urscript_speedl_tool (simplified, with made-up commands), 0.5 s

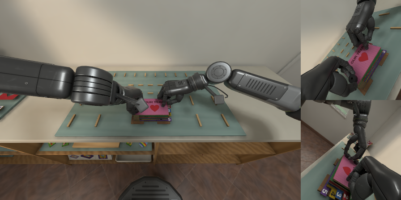R 57 342 273, -35 94 0, -94 -35 0, 0, tips 21 44 80, 17 47 124, 6 43 74, -10 40 66, -22 39 60. L -61 336 244, -1 100 0, -42 -1 -91, 19, tips 16 -30 125, 24 -64 125, 6 -64 125, -10 -41 62, -21 -40 56. Base. Head 0 36. Camera 419, 0 75 66, 100 0 0

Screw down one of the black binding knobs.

right: speedl(in_tool([0.000, 0.000, 0.000, 0.00, 0.00, 0.00]), a=5)
right: rq_move(255)
right: set_thumb([0.000, 0.000, 0.000])
right: set_index([0.000, 0.003, 0.000])
right: set_middle([0.000, 0.000, 0.000])
right: set_ring([0.000, 0.000, 0.000])
right: set_little([0.000, 0.000, 0.000])
left: speedl(in_tool([0.000, -0.001, -0.001, 0.00, -0.01, 1.44]), a=5)
left: rq_move(244)
left: set_thumb([0.000, 0.000, 0.000])
left: set_index([0.000, 0.002, -0.001])
left: set_middle([0.000, 0.000, 0.000])
left: set_ring([0.000, 0.000, -0.006])
left: set_little([0.000, -0.002, -0.007])
set_base([0.000, 0.000, 0.000])
set_head([0.00, 0.00])
